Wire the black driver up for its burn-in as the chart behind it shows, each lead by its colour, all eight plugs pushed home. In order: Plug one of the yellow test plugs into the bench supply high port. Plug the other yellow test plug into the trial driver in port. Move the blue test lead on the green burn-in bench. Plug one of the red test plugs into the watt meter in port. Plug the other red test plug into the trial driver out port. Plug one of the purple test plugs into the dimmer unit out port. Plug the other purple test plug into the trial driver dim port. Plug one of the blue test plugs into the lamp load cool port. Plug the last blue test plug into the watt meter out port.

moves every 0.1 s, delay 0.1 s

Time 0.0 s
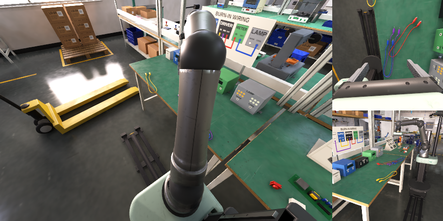C547 R533593411500600500582500557110e522532321 E466548

hold
B502500500
B506500500
B512500500
B518500500
B523500500
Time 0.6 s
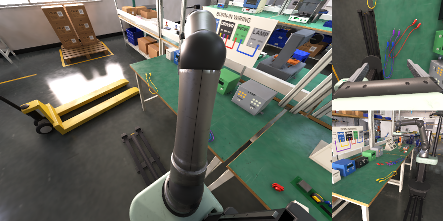C547 R533593411500600500582500557110e522532321 E466548

B529500500
B534500500
B539500500
B544500500
B549500500
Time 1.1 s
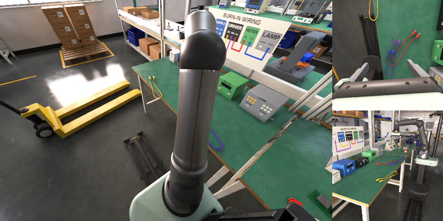C547 R533593411500600500582500557110e522532321 E466548

B553501500
B556501500
B559499500
B563500500
B566501500
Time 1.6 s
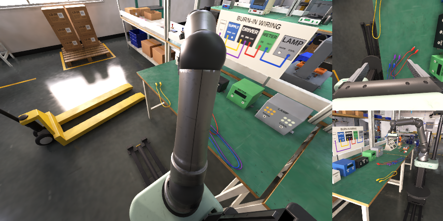C547 R532593411500600500582500557110e521532321 E466548

B568500500
B569500500
B570500500
B572500500
B572500500
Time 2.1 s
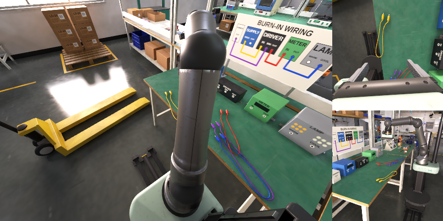C547 R533593411500600500582500557110e522532321 E466548

B571501500
B570501500
B570500501
B568500501
B566500500
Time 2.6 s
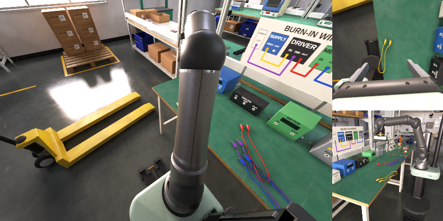C547 R533593411500600500582500557110e522532321 E466548

B563500500
B561500500
B557500500
B553500500
B549500500
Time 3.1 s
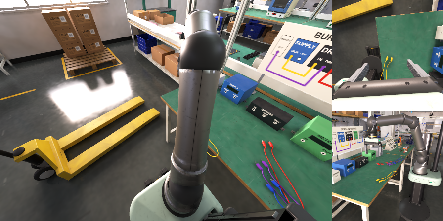C547 R533593411500600500582500557110e522532321 E466548

B545500500
B540500500
B536500500
B530500500
B524500500
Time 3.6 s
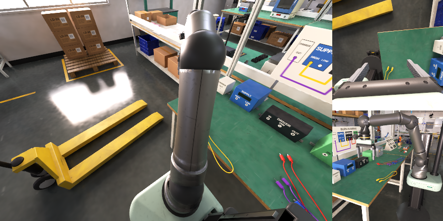C547 R533593410500600500582500557110e522532321 E466548

B519500500
B513500500
B507500500
hold
hold
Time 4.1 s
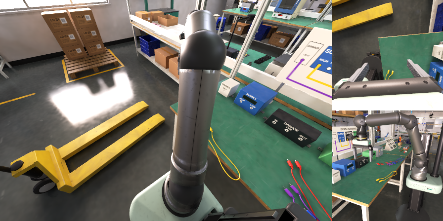C547 R533593411500600500582500557110e522532321 E466548

hold
E487500
E460500
E426500
E396500
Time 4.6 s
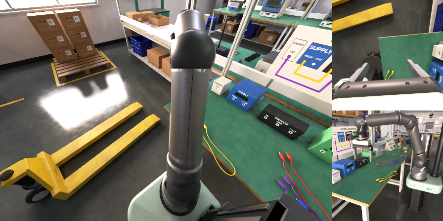C547 R507593413500600500573500568110e509532322 E458548

E377500
E373500
E384500
E410500
E445500
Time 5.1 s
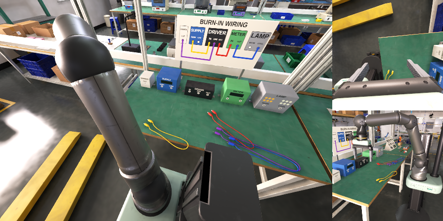C547 R400593380500600500519500598110e455532308 E421548

hold
hold
hold
hold
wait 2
R514512500500501501460
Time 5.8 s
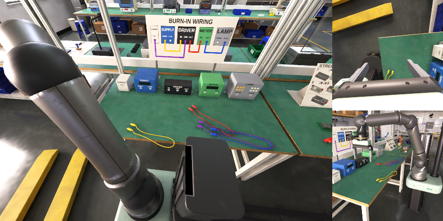C547 R387593370500600500510500600110e448532304 E416548

R530524500500503502460
R541532499501505504460
R545538499501505505460
R548540499501506505464
R547540500501507505500
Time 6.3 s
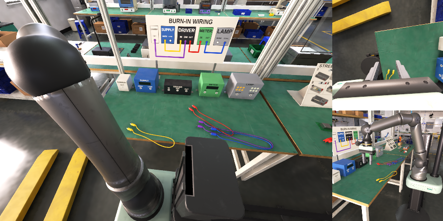C547 R406609370494600501517500599026e461526297 E416548

R547540500501507506500
R547541500501507506500
R546542499502507505500
R545543499502507505500
R544543500502506505500
